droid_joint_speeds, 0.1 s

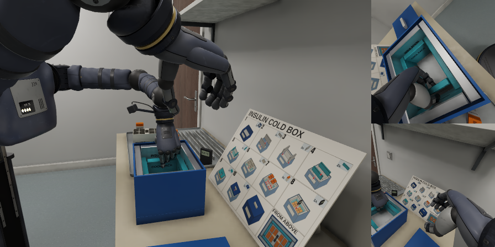R joints 93 35 -44 34 100 -89 -29, 685 -310 370, -5 47 -88, 78 57 26, 44, tips 15 17 124, 21 76 125, 4 76 125, -13 76 121, -27 79 109. L joints 88 19 -94 80 89 -73 -6, 552 36 94, -14 40 -90, -37 83 43, 10, tips 15 -30 124, 16 -65 126, 7 -45 62, -10 -43 55, -22 -42 51. Torso joints 711. Base. Camera 723 -670 435, -12 95 -27, 99 13 2

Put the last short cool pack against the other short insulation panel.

[0.00, 0.00, 0.00, -0.02, 0.00, 0.00, -0.01, 0.55, 0.000, 0.000, 0.000, 0.000, 0.000, 0.000, 0.000, 0.000, 0.000, 0.000, 0.000, 0.000, 0.000, 0.000, 0.000, 0.08, -0.18, -0.04, -0.18, 0.05, -0.22, -0.01, 0.89, 0.000, 0.000, 0.000, 0.000, 0.000, 0.000, 0.000, 0.000, 0.000, 0.000, 0.000, 0.000, 0.000, 0.000, 0.000, 0.001, 0.000, 0.000, 0.00]
